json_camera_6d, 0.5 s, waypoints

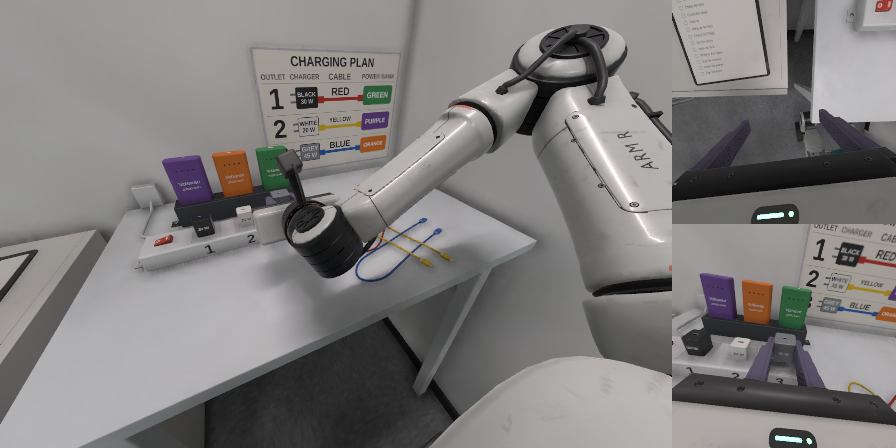R -115 -48 469, -41 -26 87, 90 -24 35, 34. L -413 105 122, 0 83 56, 85 -30 44, 128. Base. Head -32 34. Camera 290, 0 -83 -56
{"right": {"position": [-0.115, -0.048, 0.469], "rotation": [-0.114, -0.937, -0.331, 0.905, -0.235, 0.355], "gripper": 0.034}, "left": {"position": [-0.413, 0.105, 0.122], "rotation": [-0.530, -0.475, 0.702, 0.848, -0.297, 0.439], "gripper": 0.128}, "base": [0.000, 0.000, 0.000], "head": [-0.559, 0.594]}

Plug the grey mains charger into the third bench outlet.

{"right": {"position": [-0.114, -0.035, 0.477], "rotation": [-0.127, -0.942, -0.312, 0.905, -0.239, 0.352], "gripper": 0.000}, "left": {"position": [-0.413, 0.104, 0.122], "rotation": [-0.530, -0.475, 0.702, 0.848, -0.297, 0.439], "gripper": 0.128}, "base": [0.000, 0.000, 0.000], "head": [-0.560, 0.593]}
